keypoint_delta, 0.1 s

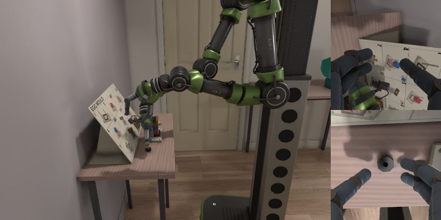R -105 514 952, 0 100 0, -4 0 100, 42, tips 0 -30 145, 12 29 147, -12 29 147. L -138 324 821, -55 83 5, -82 -55 16, 39, tips 0 29 146, 12 -27 147, -12 -27 147. Camera 1362, -1 35 94, 100 4 0

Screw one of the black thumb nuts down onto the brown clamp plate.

R499521499501500497499499505t500500500i500501500m500500500 L500500500497497501504502499t500500500i500500500m500500500
